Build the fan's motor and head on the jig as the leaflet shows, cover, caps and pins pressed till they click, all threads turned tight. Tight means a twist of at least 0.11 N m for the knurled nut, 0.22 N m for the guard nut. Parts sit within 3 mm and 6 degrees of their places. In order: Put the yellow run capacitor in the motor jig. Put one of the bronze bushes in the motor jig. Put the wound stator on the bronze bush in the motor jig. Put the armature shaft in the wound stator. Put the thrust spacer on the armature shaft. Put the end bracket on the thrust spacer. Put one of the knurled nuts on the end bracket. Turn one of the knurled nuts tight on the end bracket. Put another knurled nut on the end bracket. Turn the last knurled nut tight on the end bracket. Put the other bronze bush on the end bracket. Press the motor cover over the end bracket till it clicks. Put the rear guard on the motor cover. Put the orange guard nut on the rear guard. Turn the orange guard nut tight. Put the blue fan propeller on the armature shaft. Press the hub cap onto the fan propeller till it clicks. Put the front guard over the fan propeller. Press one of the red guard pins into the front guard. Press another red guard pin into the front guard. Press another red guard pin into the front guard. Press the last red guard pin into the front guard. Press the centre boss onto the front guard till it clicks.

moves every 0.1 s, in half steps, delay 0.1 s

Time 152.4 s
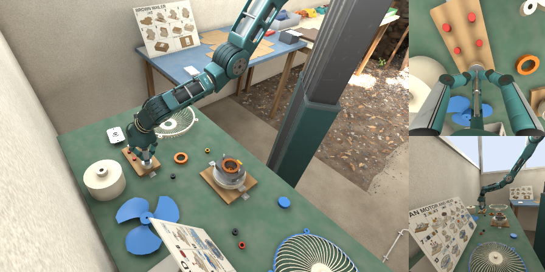C544 R458660382500600500599500484004t500489652i509505652m492504652e527580414

R523468499500494500500t500516492i484489489m516488489
R547470494500486500500t500517490i483488487m518487487
R580468490500476500500i483488487m518487487
R599460488500470500500i483488488m518487487
R612456488500468500500t500517491i483488488m518487487
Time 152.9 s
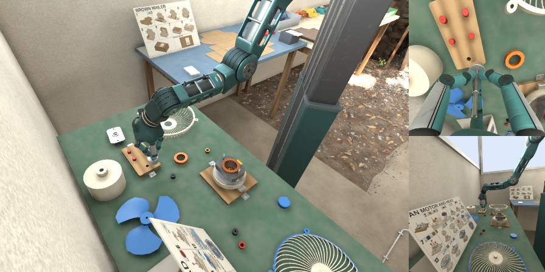C544 R469652381500600500600500496004t500489652i509505652m492504652e542588421

R615454485500466500500i483488488m518487487
R615454485502466499500i484488488m517487487
R612452485500466497500i484488488m517487487
R611450486499466498500i484488488m517487487
R611450486499466498500i484487488m517487487
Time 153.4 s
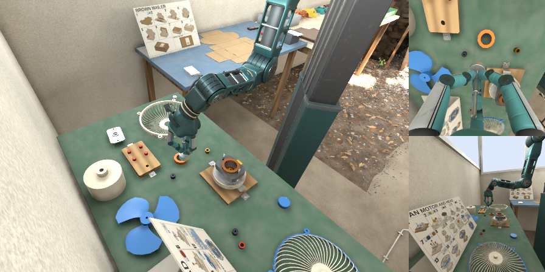C544 R499640377499600500597501526004t500489652i509505652m492504652e559592433

R615454485500466497500i484487488m517487487
R614464484500468497500i484487488m517486487
R609494485499468498500i484487488m517486487
R598522486499470498500t500517490i484487488m517486487
R568542491500480497500i484487488m517486487
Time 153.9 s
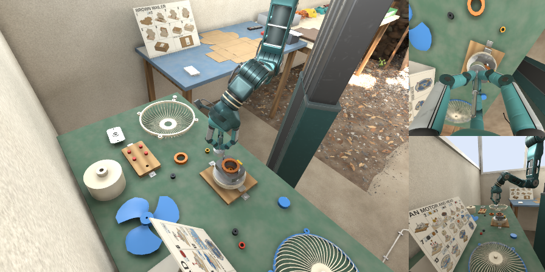C544 R527634374499600500585501553004t500489652i509505652m492504652e565592444

R535546495500490497500i484487488m517486487
R510532497i484487488m517486487
Ri484487488m516486487
Ri484487488m516486487
Ri484487488m516486487
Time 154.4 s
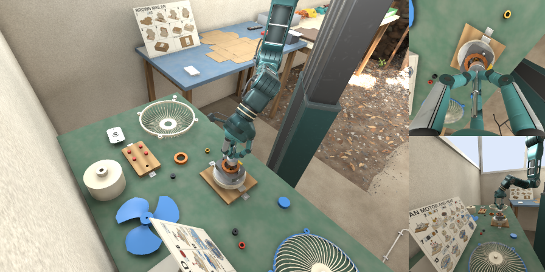C544 R534641373500600500581499559004t500489652i509505652m492504652e566592446

Ri484487488m516486488
Ri484486488m516486488
Ri484486488m516486488
Ri485486488m516485488
R500500500498500501500i485486488m516485488
R500510500497500505500i485486488m516485488
R501520502495500507500i485486488m516485487
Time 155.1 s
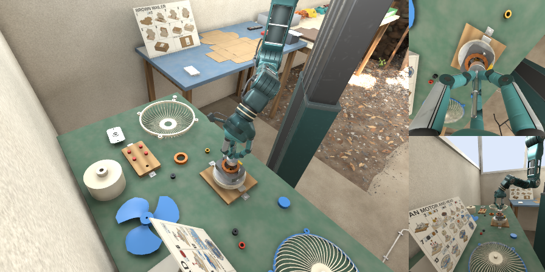C544 R534642373499600499581501559004t500489652i509505652m492505652e566592447

R503526500497500505500i485486488m516485487
R501524502i485486488m516485487
R501516502i485486488m516485488
Ri485486488m516485488
Ri485486488m515485488
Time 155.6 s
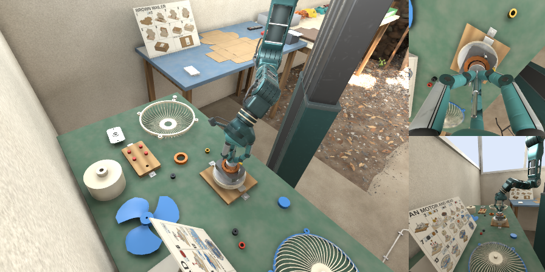C544 R534647373497600498581504559004t500489652i509505652m492505652e566592449

R500498500i485486489m515485488
Ri485486489m515485488
R500502500i485486489m515485488
R499508498i485486488m515485488
R499510498i485486488m515485488
